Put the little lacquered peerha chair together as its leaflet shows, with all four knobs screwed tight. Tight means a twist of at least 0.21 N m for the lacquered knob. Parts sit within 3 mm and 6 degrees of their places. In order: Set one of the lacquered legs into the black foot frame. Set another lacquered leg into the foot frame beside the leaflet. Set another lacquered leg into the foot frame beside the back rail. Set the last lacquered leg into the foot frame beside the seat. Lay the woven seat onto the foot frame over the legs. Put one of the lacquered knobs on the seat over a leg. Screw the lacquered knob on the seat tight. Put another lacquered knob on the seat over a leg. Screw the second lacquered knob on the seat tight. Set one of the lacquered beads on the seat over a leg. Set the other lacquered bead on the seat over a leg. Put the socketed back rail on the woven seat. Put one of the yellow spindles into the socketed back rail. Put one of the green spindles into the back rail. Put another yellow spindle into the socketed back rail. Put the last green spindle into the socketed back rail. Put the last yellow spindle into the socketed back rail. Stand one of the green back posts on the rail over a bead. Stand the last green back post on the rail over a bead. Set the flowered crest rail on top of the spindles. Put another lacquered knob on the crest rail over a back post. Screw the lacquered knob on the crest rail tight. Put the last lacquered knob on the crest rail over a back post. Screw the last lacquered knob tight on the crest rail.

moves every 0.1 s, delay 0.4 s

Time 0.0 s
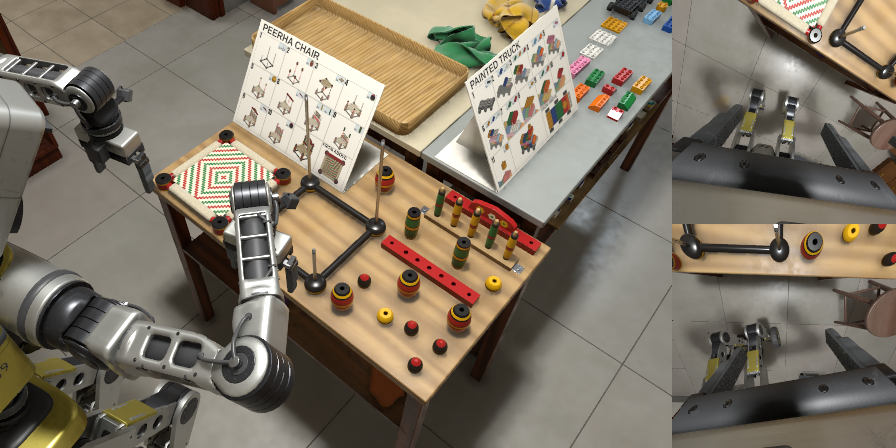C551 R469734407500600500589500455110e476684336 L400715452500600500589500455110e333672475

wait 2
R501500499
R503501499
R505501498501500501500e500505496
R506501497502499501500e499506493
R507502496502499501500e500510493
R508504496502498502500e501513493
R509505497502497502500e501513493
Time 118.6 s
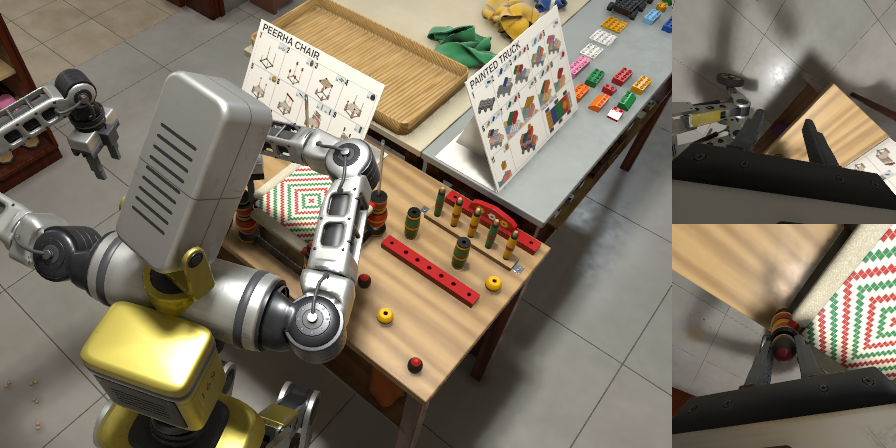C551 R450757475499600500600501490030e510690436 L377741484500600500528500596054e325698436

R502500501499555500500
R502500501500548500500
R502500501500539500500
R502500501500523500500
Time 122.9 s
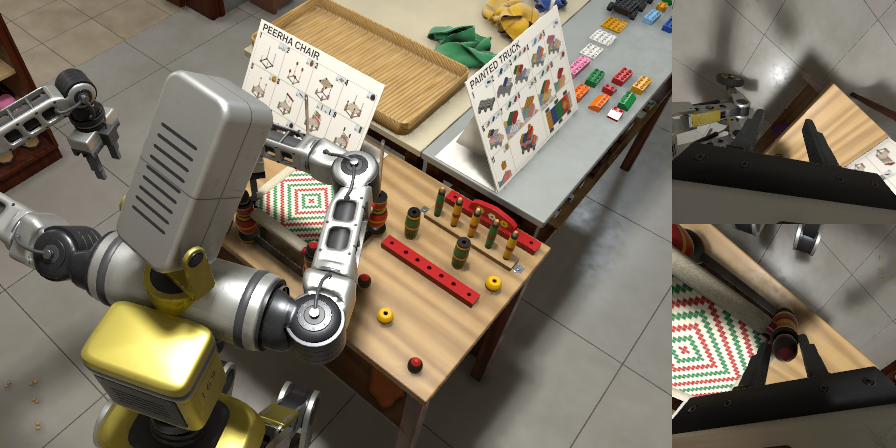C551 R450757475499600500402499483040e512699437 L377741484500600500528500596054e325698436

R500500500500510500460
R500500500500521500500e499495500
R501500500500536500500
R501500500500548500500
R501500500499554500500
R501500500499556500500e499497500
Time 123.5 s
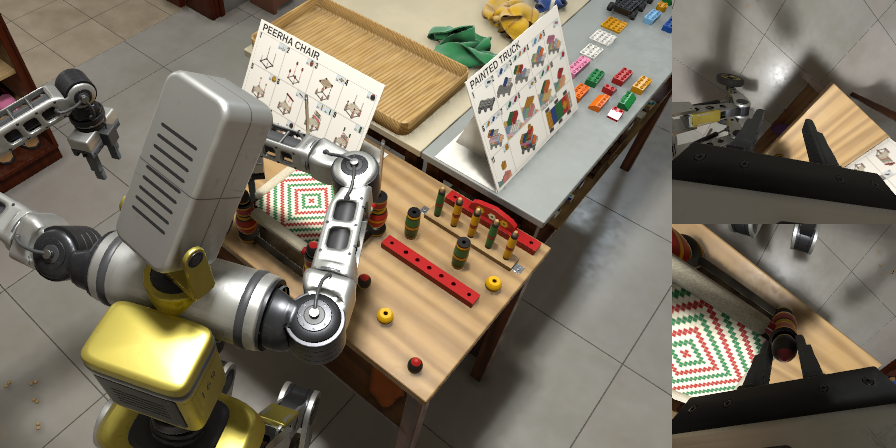C551 R450757475499600500400499497031e512699437 L377741484500600500528500596054e325698436

R501500500499556500500
R501500500499556500500e500494499
R501500500499555500500
R501500500499555500500
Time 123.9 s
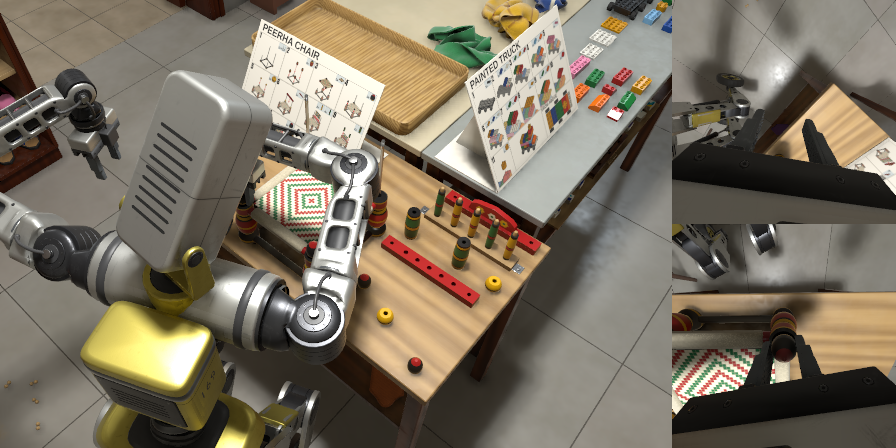C551 R450758475499600500425499566031e512698437 L377741484500600500528500596054e325698436

R501500500499556500500e498494500
R501500500499556500500
R501500500499556500500
R501500500499555501500e500495499
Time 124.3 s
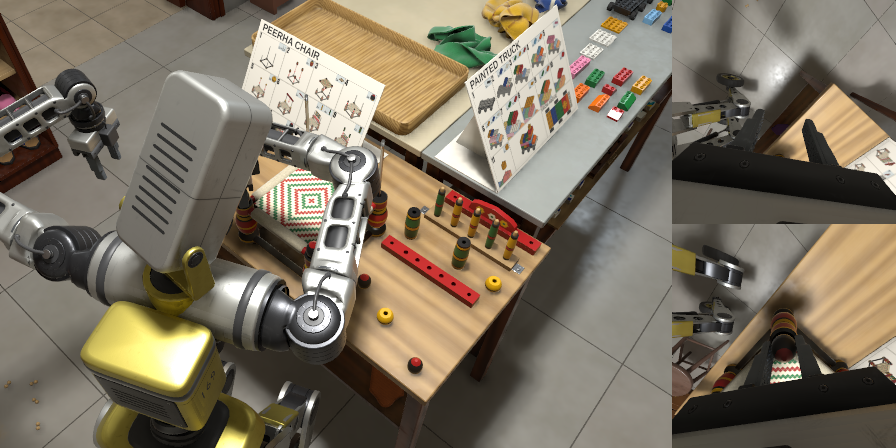C551 R450758475499600501496499600031e512696437 L377741484500600500528500596054e325698436

R501500500499555501500
R501500501499556501500
R501500501499556501500e498495500
R501500501499556501500
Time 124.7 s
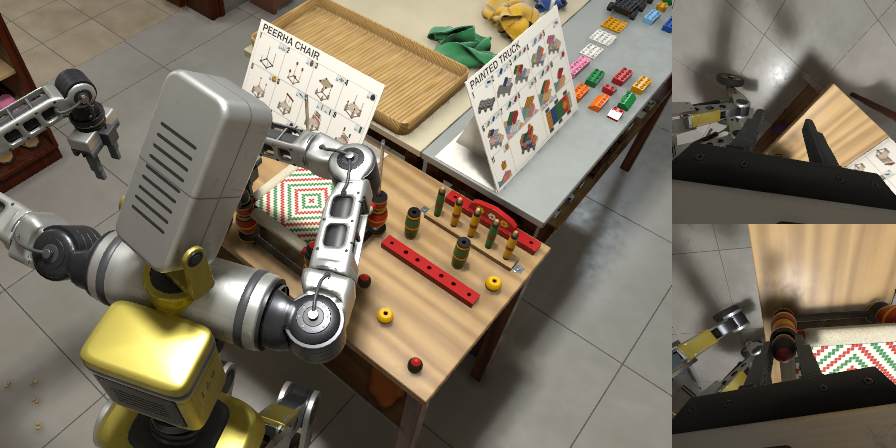C551 R450758475499600501570500572031e511694436 L377741484500600500528500596054e325698436

R501500501499556501500e498492499
R501500501499556501500
R501500501499556501500
R501500501500555500500e499492498
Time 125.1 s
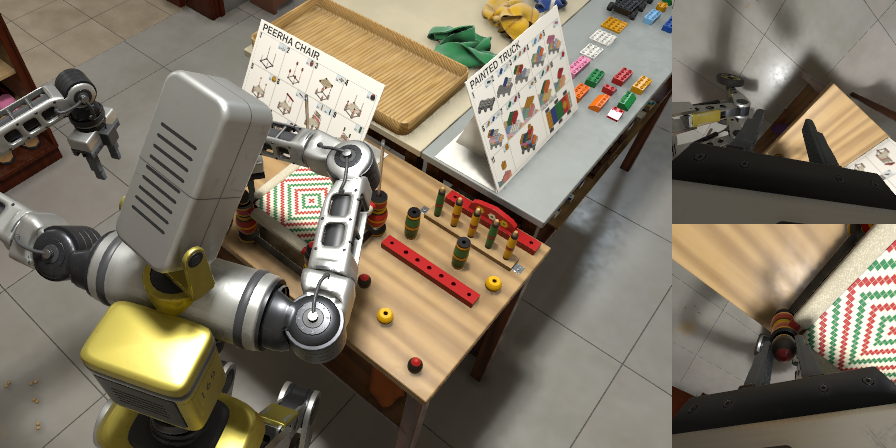C551 R450758475499600501600501499031e510691436 L377741484500600500528500596054e325698436

R501500501500555500500
R501501501500554500500e497490498
R502501501500548500500
R502501501500538500500
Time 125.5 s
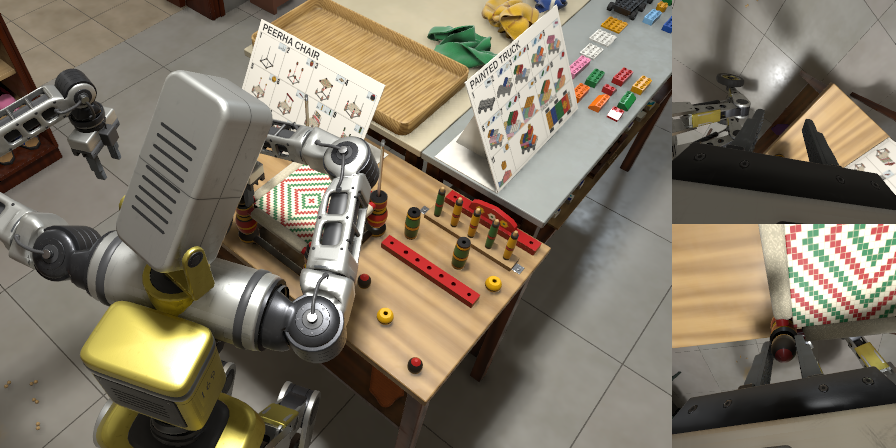C551 R450758475499600500568501427031e509689436 L377741484500600500528500596054e325698436

R502500500500522500500
hold
hold
hold
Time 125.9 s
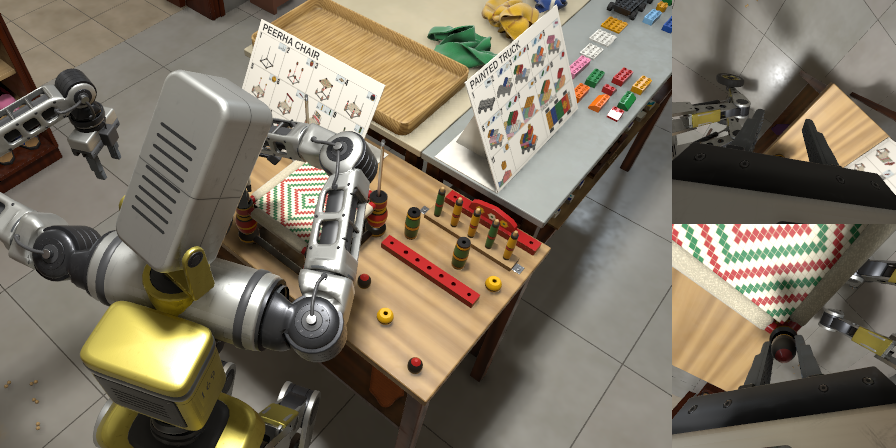C551 R450758475499600501506501400031e508685435 L377741484500600500528500596054e325698436

R500500500500500500500
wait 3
R501500500500490500510
R502500500500478500509
R501500500500463499500
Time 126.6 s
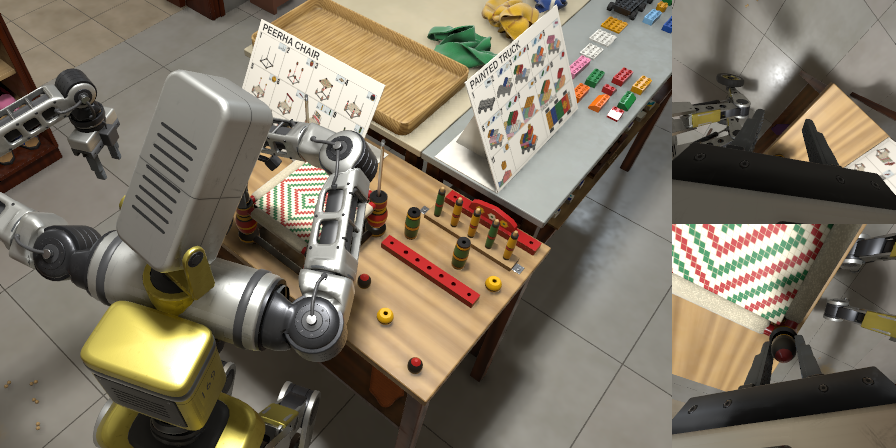C551 R450758475499600501498501400031e508685435 L377741484500600500528500596054e325698436

R500501500500451499500e502507501
R499500500501446500500
R500500500500445500500
R500500500500444500500e501506501
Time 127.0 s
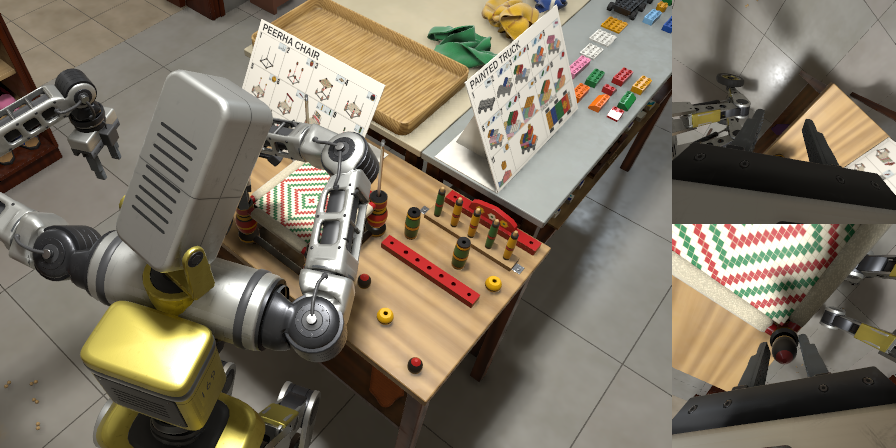C551 R451758475499600500528501404040e509687435 L377741484500600500528500596054e325698436

R500500500501444500500
R500500500501444500500
R500500500501444499500e501506501
R500500501501444499500
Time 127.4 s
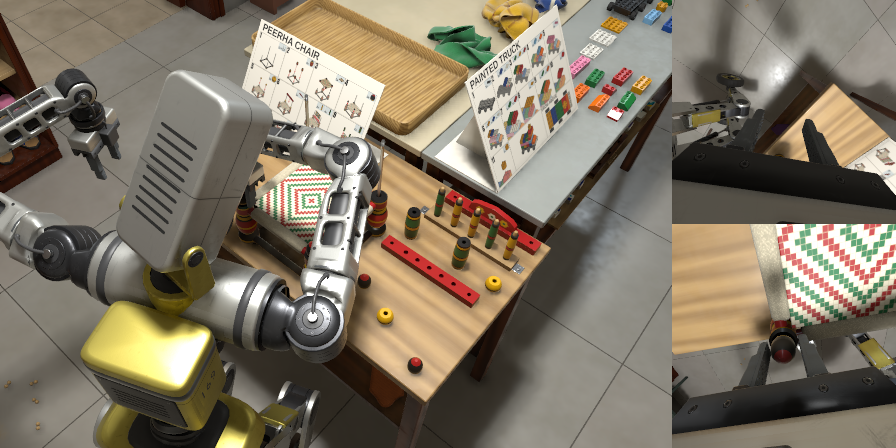C551 R451758475499600500589501454040e510690436 L377741484500600500528500596054e325698436

R500500500500444500500
R500501500500445500500e500504501
R500500500501445500500
R500500500501444499500
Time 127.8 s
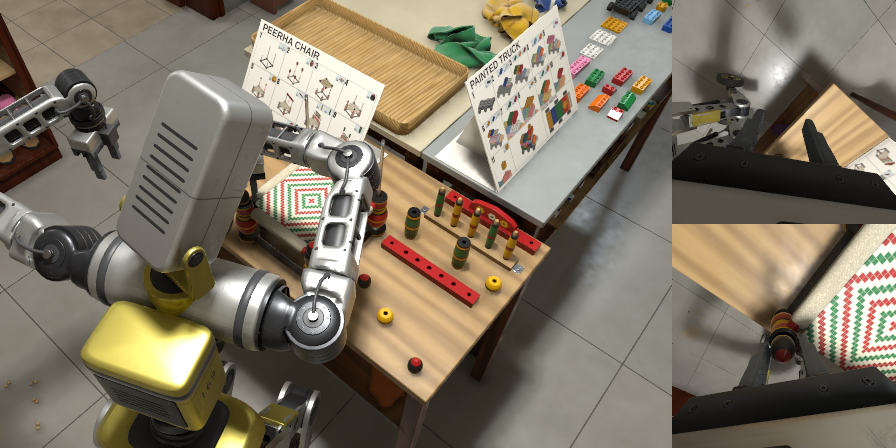C551 R450758475499600501594501534040e511693436 L377741484500600500528500596054e325698436

R500500500501444499500
R500500500501444500500e501502500
R500500499500444500500
R500500500500444500500
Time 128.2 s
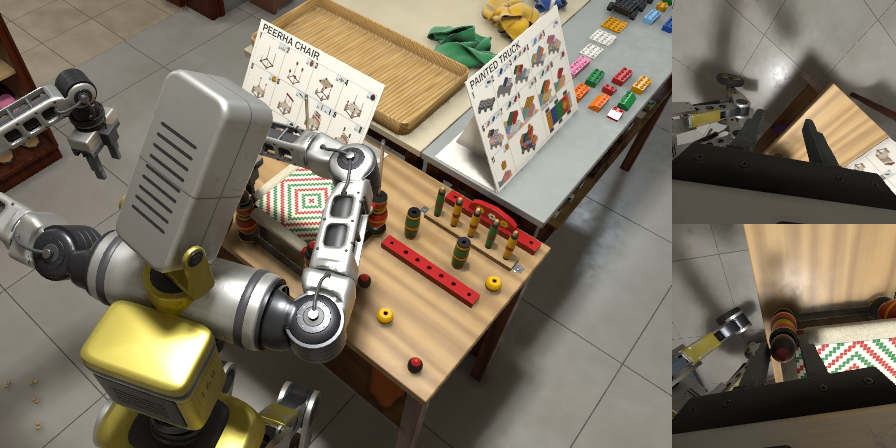C551 R451758475499600500540500592040e511695436 L377741484500600500528500596054e325698436

R499500500501444500500
R500500500501445500500e500500500
R500500500501445499500
R500500500501444499500
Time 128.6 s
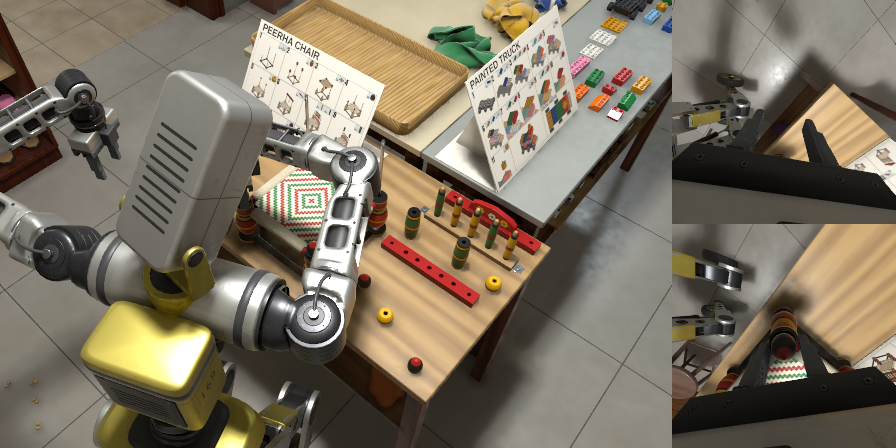C551 R451758475499600500460500592040e512697437 L377741484500600500528500596054e325698436

R500500500501445500500
R500500500500453500500e501503500
R500500500500463500500
R500500500500478500500
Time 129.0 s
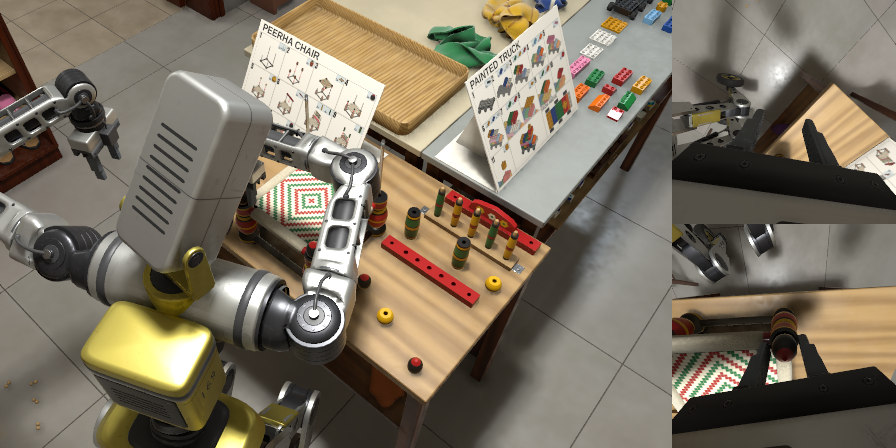C551 R450758475499600500406499534040e512698437 L377741484500600500528500596054e325698436

hold
hold
hold
R500500500500510500460
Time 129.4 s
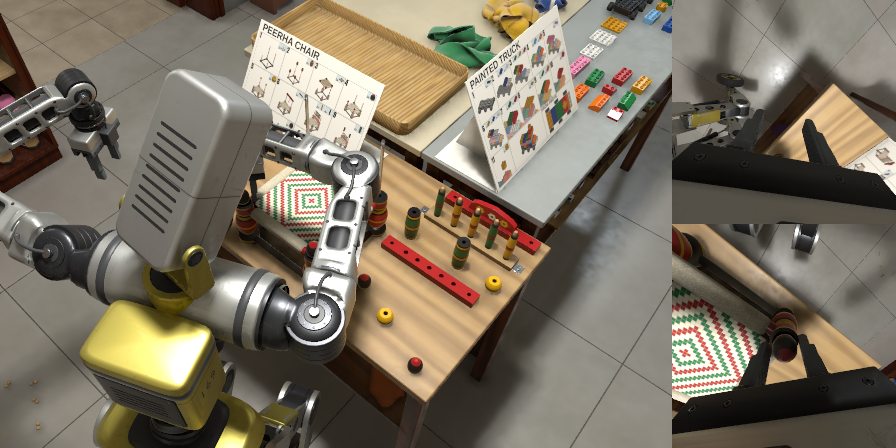C551 R451758475499600500402499480040e512700437 L377741484500600500528500596054e325698436

R500500500500521500500
R500500500500536500500e499496500
R501500500500549500500
R501500500499555500500
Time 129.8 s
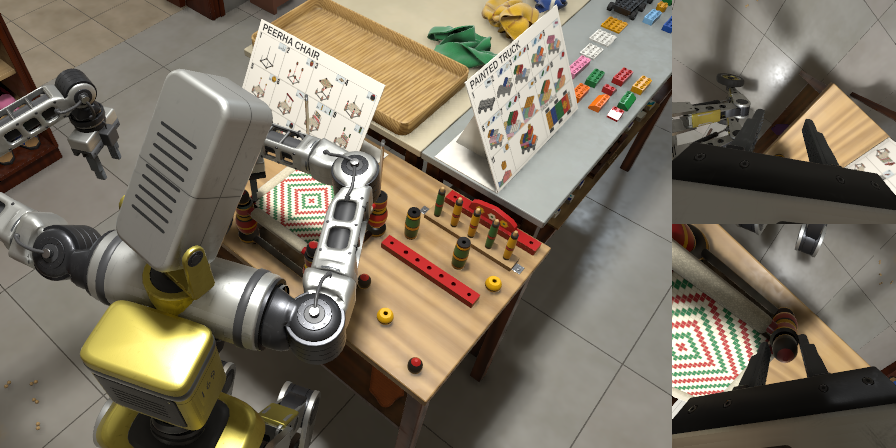C551 R450758475499600500401499485033e512700437 L377741484500600500528500596054e325698436

R501500500499556500500e499496500
R501500500499556500500
R501500500499556500500e498493500
R501500500499556500500
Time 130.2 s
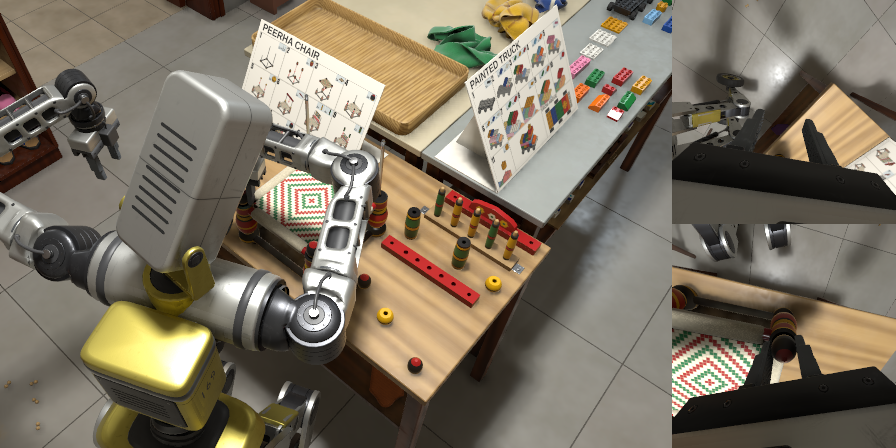C551 R450758475499600500412499547031e512699437 L377741484500600500528500596054e325698436

R501500500499556500500
R501500500499556500500
R501500500499556500500e498494500
R501500500499556500500
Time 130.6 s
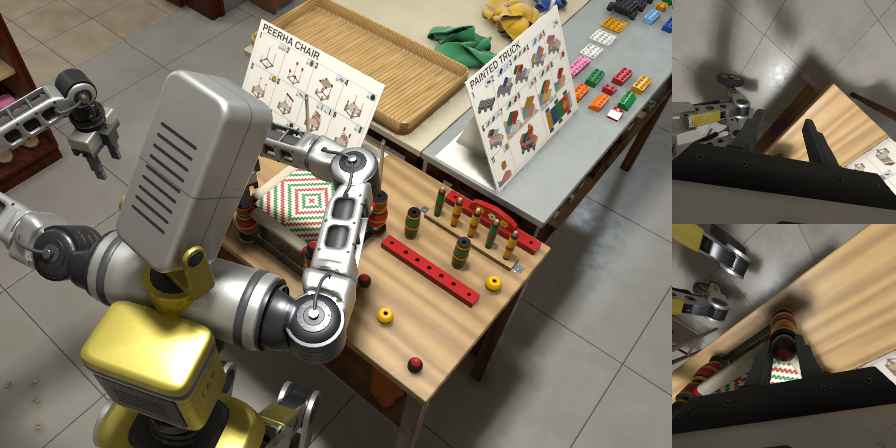C551 R450758475499600500474499597031e512696437 L377741484500600500528500596054e325698436

R501500500499556500500
R501500500499556500500e499494499
R501500500499556501500
R501500500499556501500
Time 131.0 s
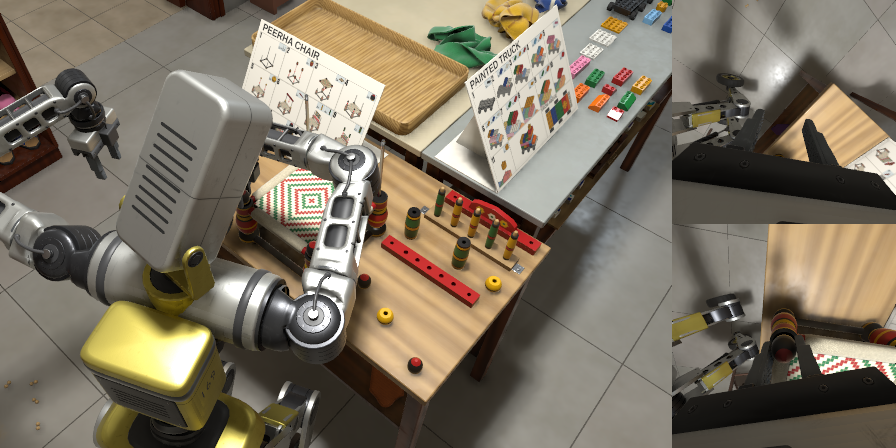C551 R450758475499600501553500585031e511695436 L377741484500600500528500596054e325698436

R501500500499556501500e498495500
R501500500499556501500
R501500500499556501500e498492499
R501500500499556501500
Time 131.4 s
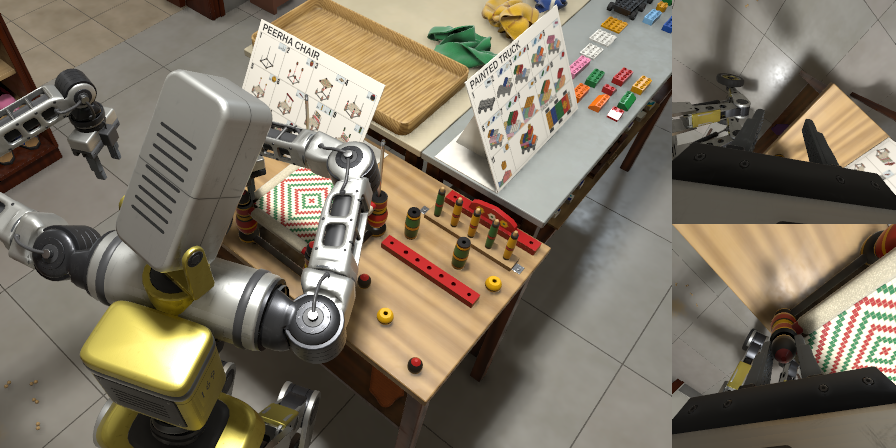C551 R450758475499600501598501520031e511693436 L377741484500600500528500596054e325698436

R501500500499556500500
R501500500499556500500e498491498
R501500500499554500500
R501500500500547500500
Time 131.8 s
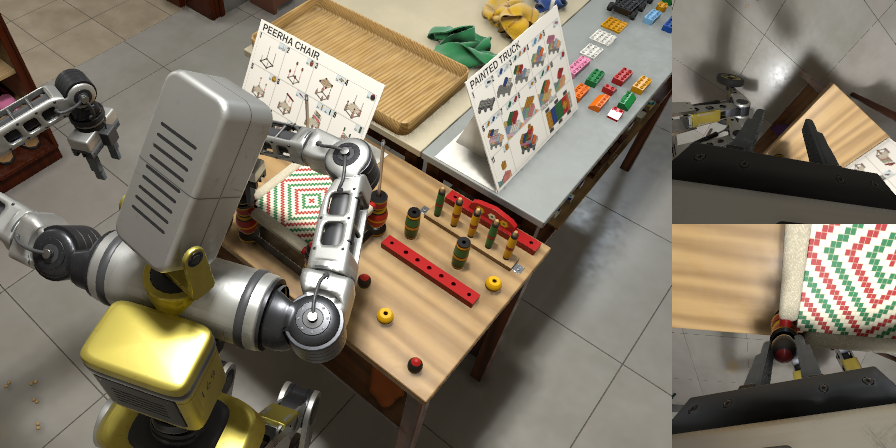C551 R450758475499600500581501442031e510690436 L377741484500600500528500596054e325698436

R501500500500538500500
R501500500500522500500
hold
hold
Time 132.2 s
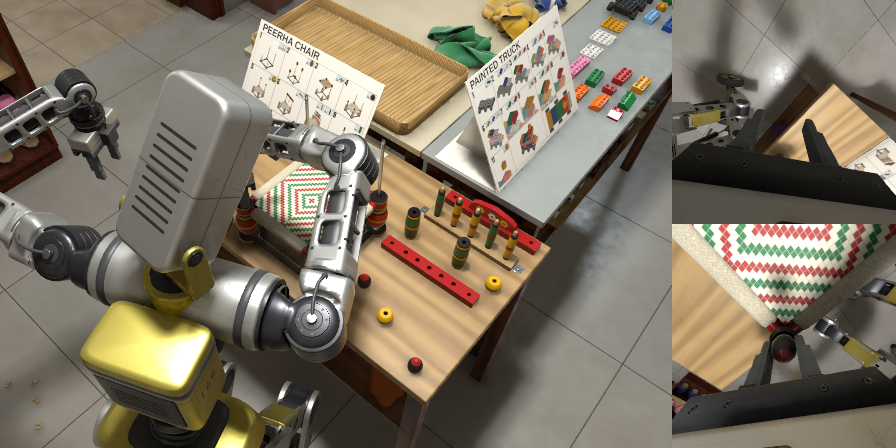C551 R450758475499600500518501402030e509687435 L377741484500600500528500596054e325698436

hold
R501500500500490500510
R501500500500479499500
R501500500500463499500e500504501
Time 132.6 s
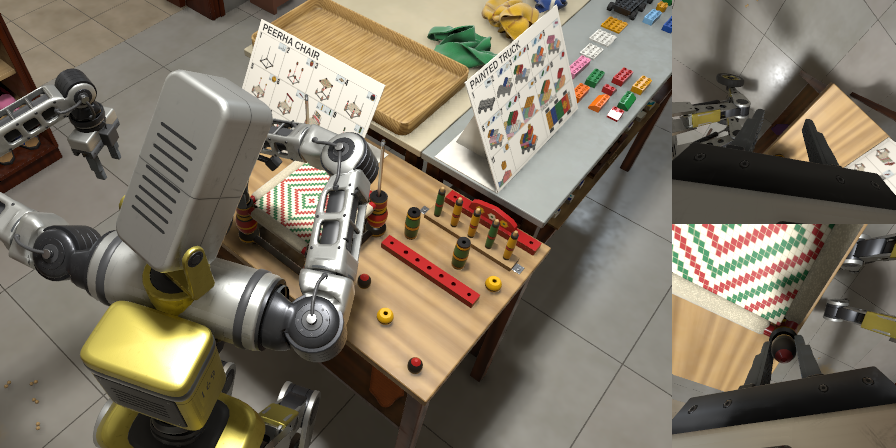C551 R450758475499600501499501400030e509687435 L377741484500600500528500596054e325698436

R499500500500451500500
R499500500500445500500e502506501
R500500500501444500500
R500500500501444500500
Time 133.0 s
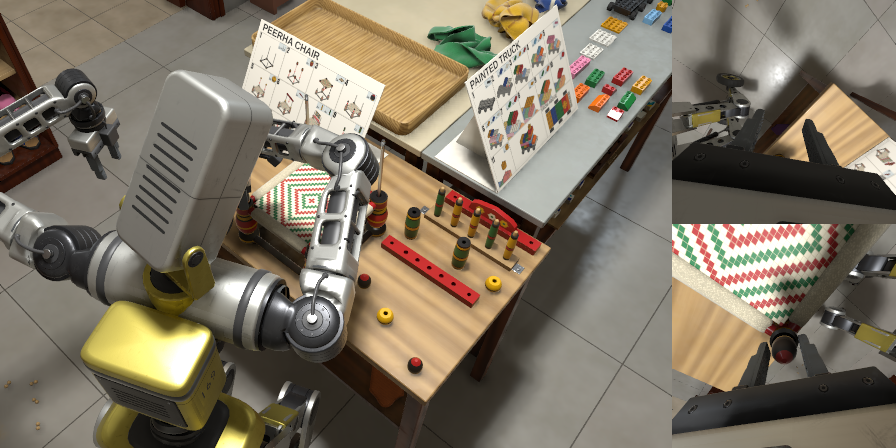C551 R451758475499600500528501404040e509688435 L377741484500600500528500596054e325698436

R500501500501444500500e502506501
R501500500501444499500
R500500500501444499500
R500500500500444500500e501507501
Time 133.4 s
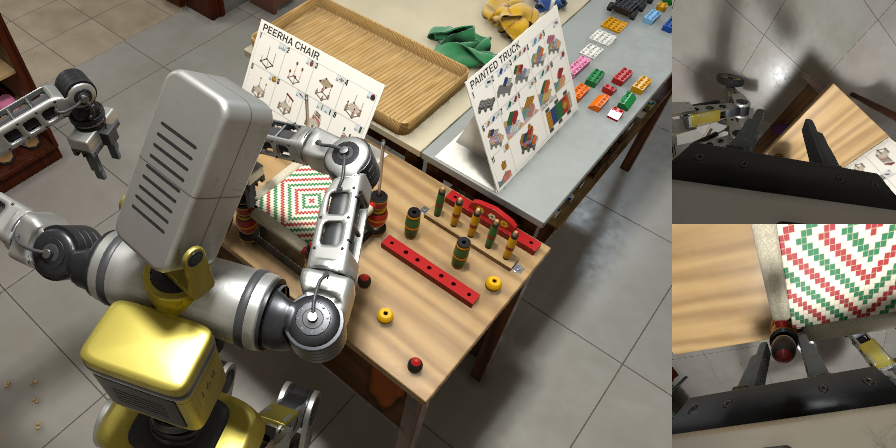C551 R450758475499600500589501454040e510691436 L377741484500600500528500596054e325698436

R500500500500444500500
R500500500501444500500e500504501
R500500500501444499500
R500500500501444499500
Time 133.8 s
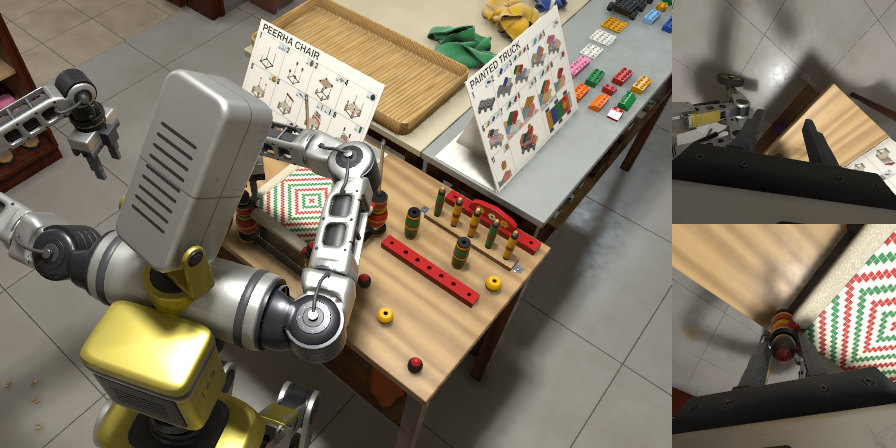C551 R451758475499600500594501534040e511693436 L377741484500600500528500596054e325698436

R500500500500444500500e499503501
R500500500500444500500
R500500500501444500500
R500501500501444500500
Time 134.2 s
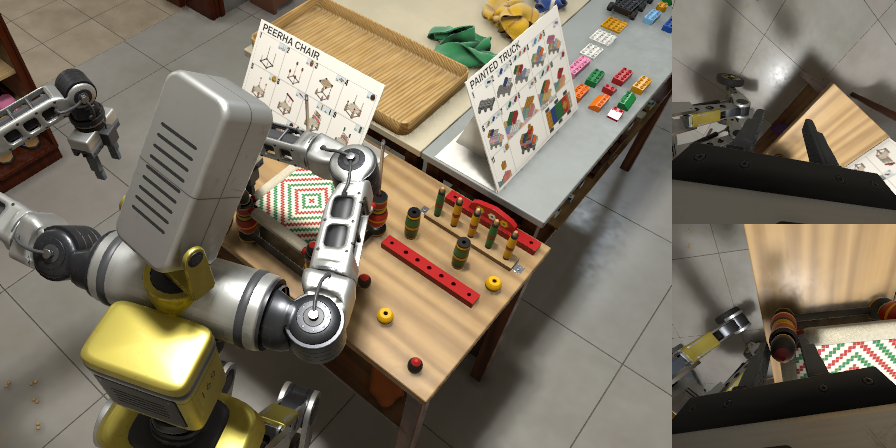C551 R451758475499600501539500592040e511696436 L377741484500600500528500596054e325698436

R500500500501444499500e500502500
R500500500501444499500
R499500500501444500500
R500500500500444500500e500501500
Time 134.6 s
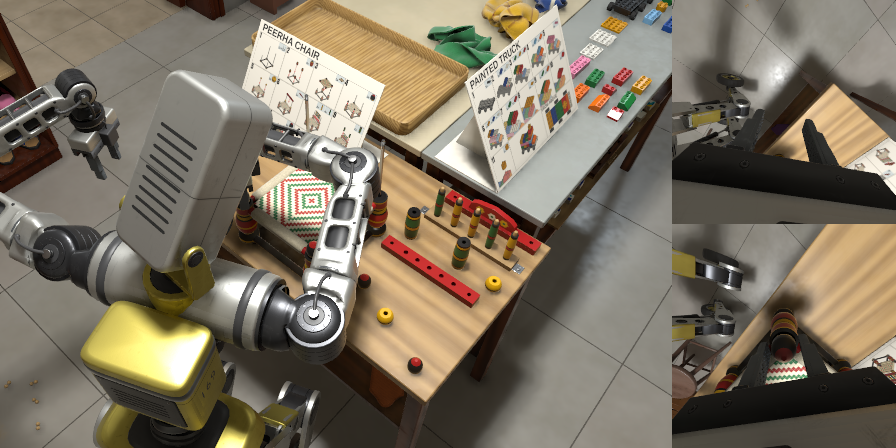C551 R451758475499600500459499591040e512698437 L377741484500600500528500596054e325698436

R500500500501446500500
R500500500501453500500
R500500500500462500500
R500500500500478500500
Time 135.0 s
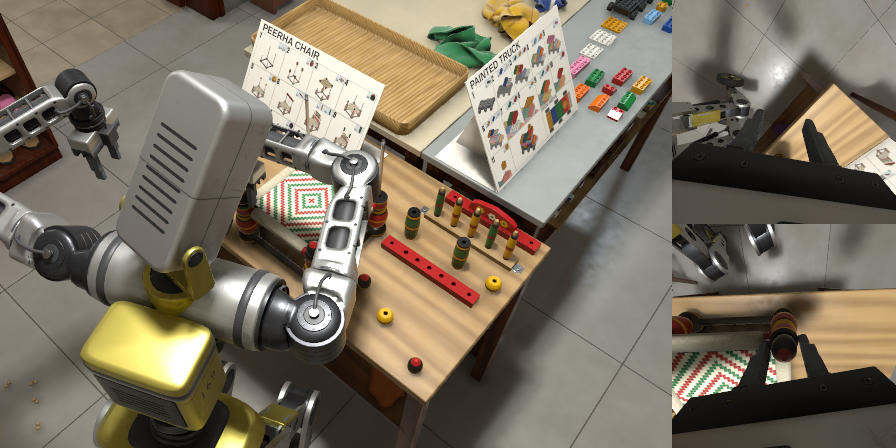C551 R451758475499600500405499533040e512699437 L377741484500600500528500596054e325698436

hold
R500500500
R500500500500500500500
hold
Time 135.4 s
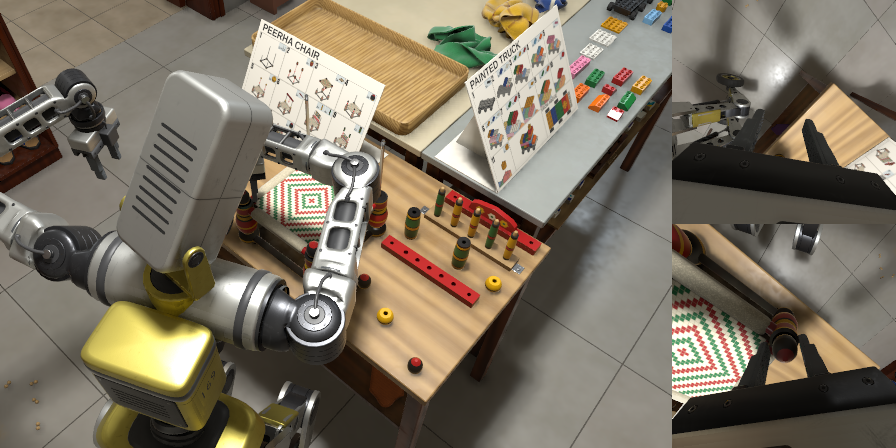C551 R451758475499600500402499479040e512700437 L377741484500600500528500596054e325698436

R500500500500502500460
R500500500500510500500
R500500500500520500500e499495500
R501500500500536500500
R501500500499549500500
R501500500499555500500
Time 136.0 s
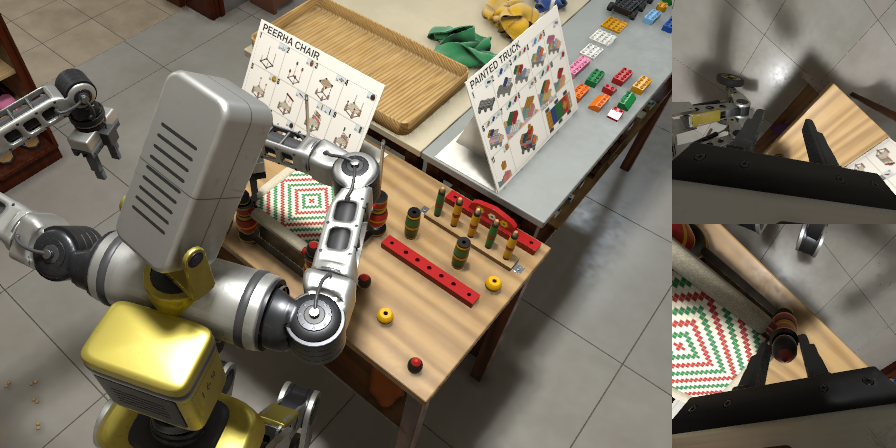C551 R450758475499600500402499480030e512700437 L377741484500600500528500596054e325698436

R501500500499556500500e499496500
R501500500499556500500
R501500500499556500500
R501500500499556500500e499496500
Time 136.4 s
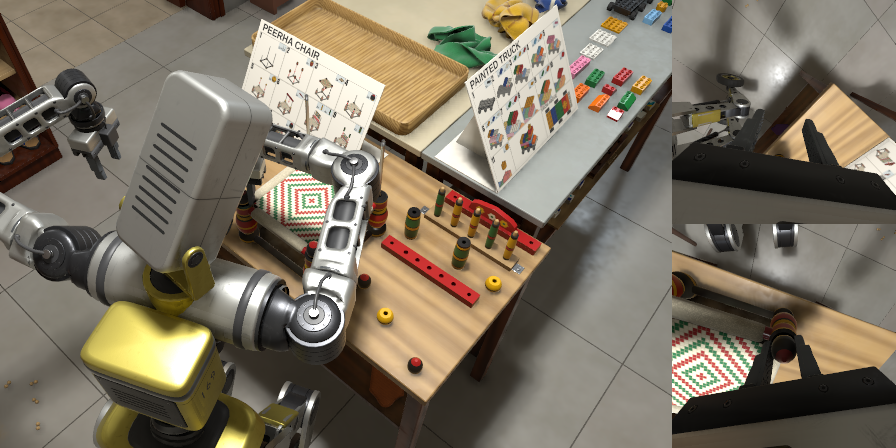C551 R450758475499600500407499536030e512699437 L377741484500600500528500596054e325698436

R501500500499556500500
R501500500499556500500e498494500
R501500500498556500500
R501500500498556501500
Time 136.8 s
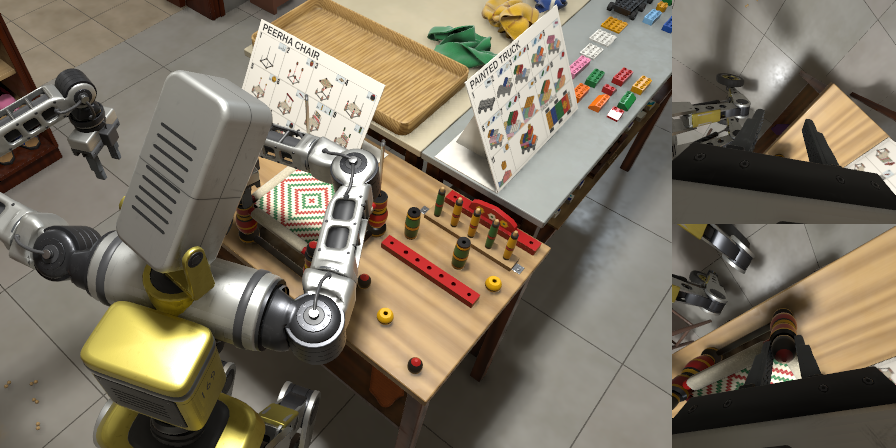C551 R450758475499600501463499593030e512697437 L377741484500600500528500596054e325698436

R501500500499556501500e500494499
R501500500499556501500
R501500500498556500500
R501500500498556501500e498495500
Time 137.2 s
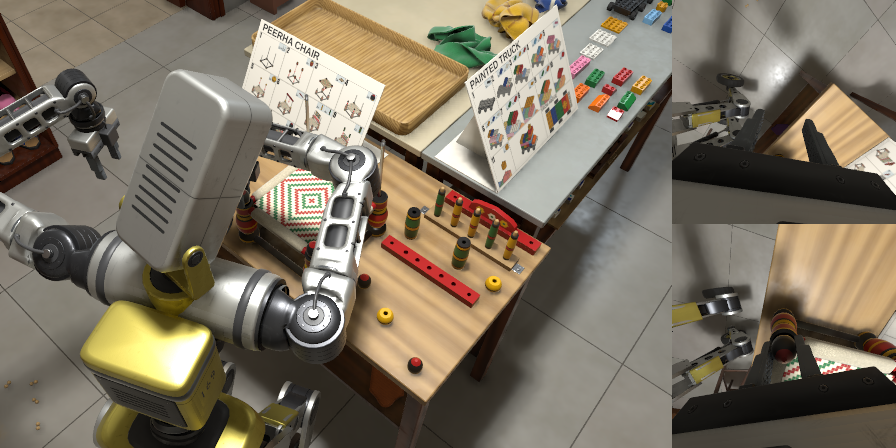C551 R450758475499600501542500591030e511696437 L377741484500600500528500596054e325698436

R501500500499556501500
R501500500500556501500
R501500500499556501500e499493499
R501500500499556501500
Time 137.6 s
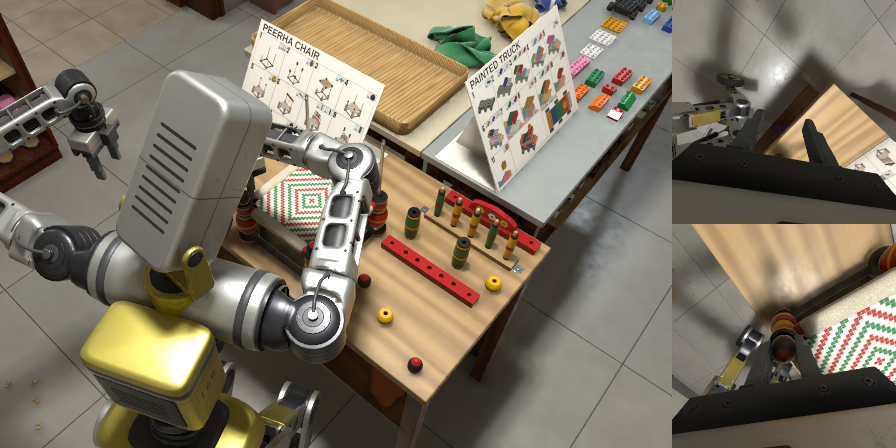C551 R450758475499600500595500531030e511693436 L377741484500600500528500596054e325698436

R501500500500557500500
R501500500500557500500e498493499
R501500500499555500500
R501500500499547500500
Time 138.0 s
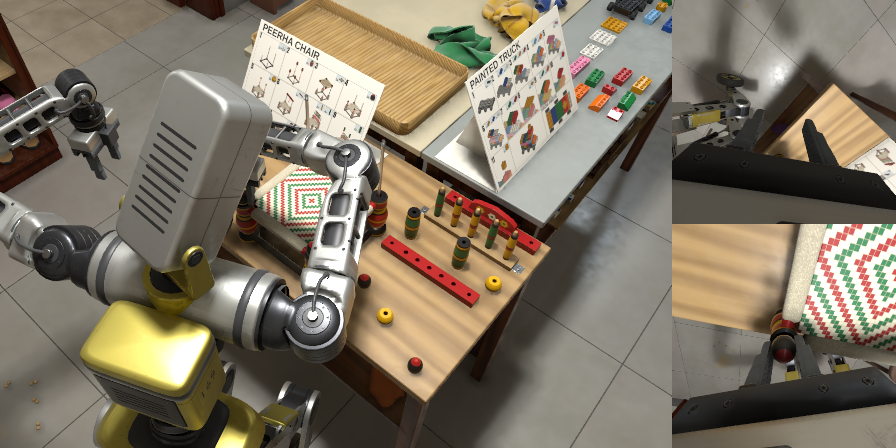C551 R450758475499600500588501452030e510690436 L377741484500600500528500596054e325698436

R501500500500537500500e498493499
R501500500500522500500
hold
hold
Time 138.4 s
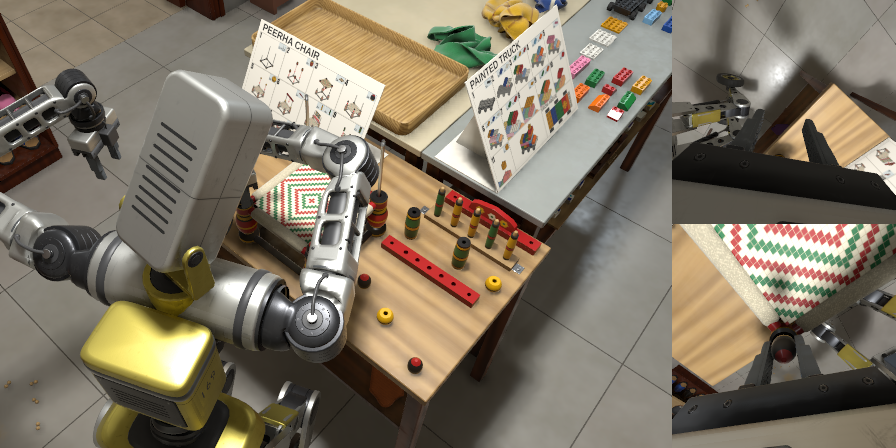C551 R450758475499600500526501403030e509688436 L377741484500600500528500596054e325698436

hold
R501500500500490500510
R501500500500478500500
R500500500500463500500
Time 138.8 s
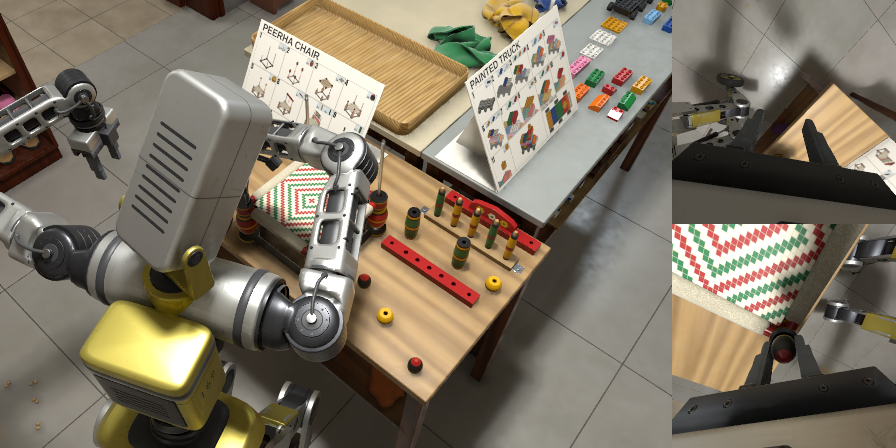C551 R450758475499600501499501400030e509687435 L377741484500600500528500596054e325698436

R499500500500451500500e501506501
R499500500501445500500
R500500500501443499500
R500500500500443499500e501507501
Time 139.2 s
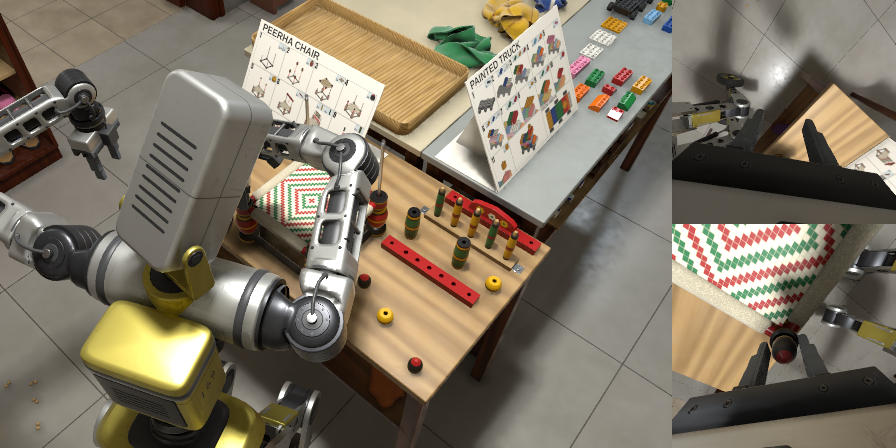C551 R451758475499600501520501402040e510689436 L377741484500600500528500596054e325698436

R500500500500444500500
R500500500501444500500e502503500
R500501500501444500500
R500500500501443499500
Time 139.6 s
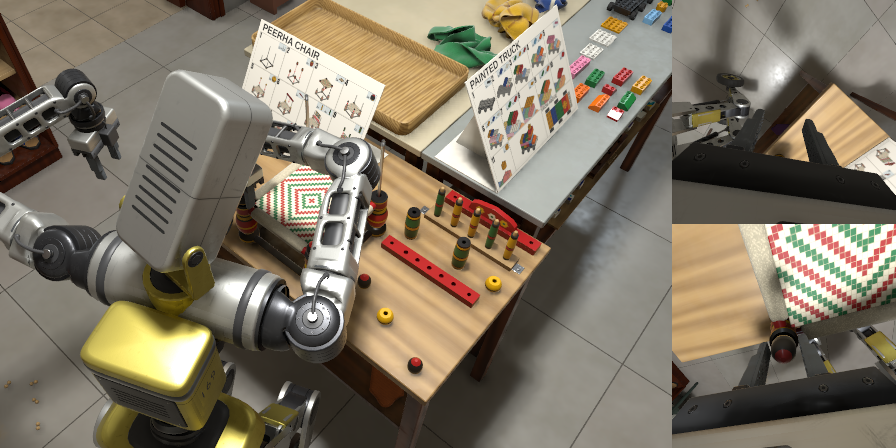C551 R451758475499600501585501447040e510691436 L377741484500600500528500596054e325698436

R500500500500443499500
R500500500500444500500e501503500
R500500500500444500500
R500500500501443500500
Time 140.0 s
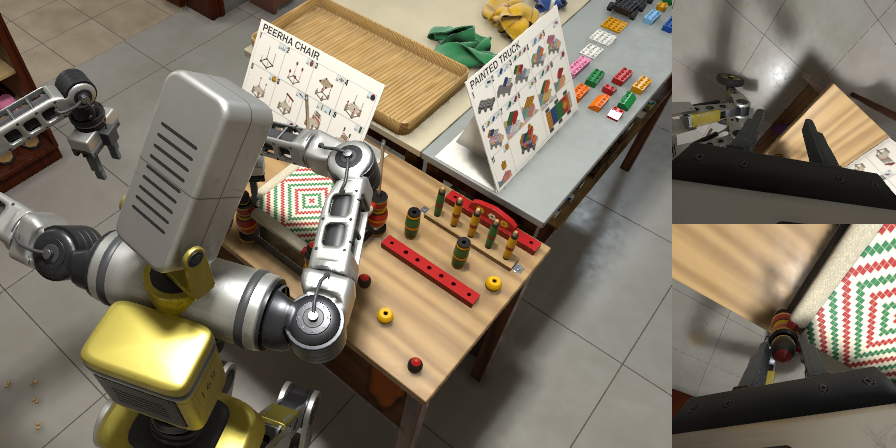C551 R450759475499600500597501526040e511694436 L377741484500600500528500596054e325698436

R500500500501443500500
R500500500501444500500e501502500
R500500500501444499500
R500500500501444499500
